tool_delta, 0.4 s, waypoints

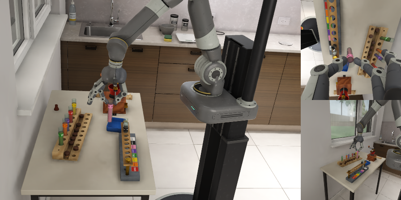R -114 798 1531, -8 100 0, -99 -8 -8, 16, tips 0 -22 175, 30 95 176, 0 18 178, -30 95 176. Base. Camera 1059, 4 45 89, 100 -9 0

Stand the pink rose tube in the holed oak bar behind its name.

R535416536500501498486t500510497i500501500m500485494r500500500 B500500500
